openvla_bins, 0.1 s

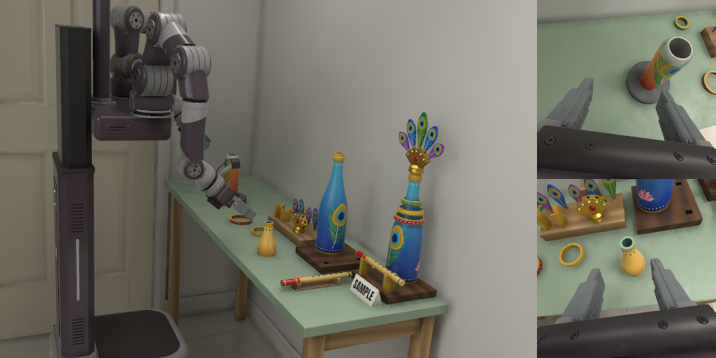R -67 92 1664, 65 57 51, 44 27 -86, 60. L -242 -139 2231, 64 73 22, 5 25 -97, 82. Base. Camera 1356, 7 -96 -25

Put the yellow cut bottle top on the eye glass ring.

128 128 128 128 128 128 164 117 121 140 129 121 124 221 128 128 128
